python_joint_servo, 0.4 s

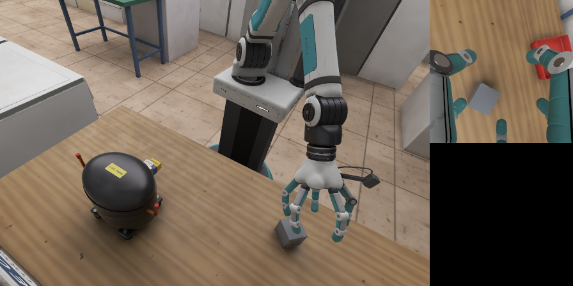R joints -44 20 111 0 14 105, 513 443 155, 41 40 -82, 53 -84 -14, 115, tips 0 -65 147, 62 -20 147, 38 53 146, -39 54 147, -62 -20 147. Torso joints 608. Base. Camera 880 355 635, -61 -35 -71, -58 81 9
arm.servo_j([-0.773, 0.341, 1.938, -0.008, 0.252, 1.832])
arm.gripper.move(0.115)
arm.move_thumb(0.000, -0.065, 0.147)
arm.move_index(0.062, -0.020, 0.147)
arm.move_middle(0.038, 0.053, 0.146)
arm.move_ring(-0.039, 0.054, 0.147)
arm.move_little(-0.062, -0.020, 0.147)
torso.move(0.608)
base.move(0.000, 0.000, 0.000)

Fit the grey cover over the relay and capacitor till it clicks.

arm.servo_j([-0.778, 0.486, 1.742, -0.034, 0.489, 2.437])
arm.move_ring(-0.039, 0.053, 0.147)
